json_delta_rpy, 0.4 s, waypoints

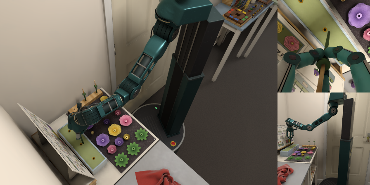R 612 229 212, 13 -2 -99, -71 70 -10, 3, tips 0 -8 152, 9 5 152, -9 5 152. Base. Camera 535 765 1249, -23 -53 -81, -94 34 5

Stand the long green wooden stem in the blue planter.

{"arm": {"position": {"x": 13.4, "y": -5.7, "z": -11.1}, "rotation": {"roll": 0.0, "pitch": 0.0, "yaw": -0.1}, "grip": 0.00, "thumb": {"thumb_x": 0.0, "thumb_y": 6.5, "thumb_z": -3.2}, "index": {"index_x": -11.9, "index_y": -5.0, "index_z": -6.9}, "middle": {"middle_x": 11.3, "middle_y": -6.6, "middle_z": -6.3}}}
